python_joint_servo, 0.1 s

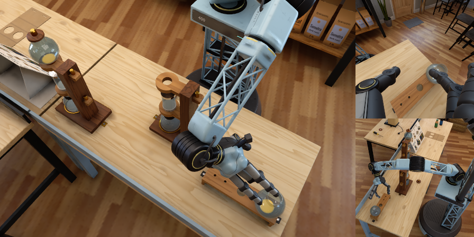R joints -49 57 -42 81 -112 -98 118, 616 446 262, -58 46 -67, 60 80 2, 73, tips 0 -49 176, 30 125 157, 0 47 178, -30 125 157. Torso joints 526. Camera 1036 486 1116, -40 -33 -86, -61 80 -2
arm.servo_j([-0.850, 0.999, -0.730, 1.422, -1.963, -1.719, 2.056])
arm.gripper.move(0.073)
arm.move_thumb(0.000, -0.049, 0.176)
arm.move_index(0.030, 0.125, 0.157)
arm.move_middle(0.000, 0.047, 0.178)
arm.move_ring(-0.030, 0.125, 0.157)
torso.move(0.526)

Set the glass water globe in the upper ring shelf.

arm.servo_j([-0.873, 0.968, -0.726, 1.536, -1.807, -1.589, 2.166])
arm.move_thumb(0.000, -0.050, 0.176)
arm.move_index(0.030, 0.124, 0.157)
arm.move_ring(-0.030, 0.124, 0.157)
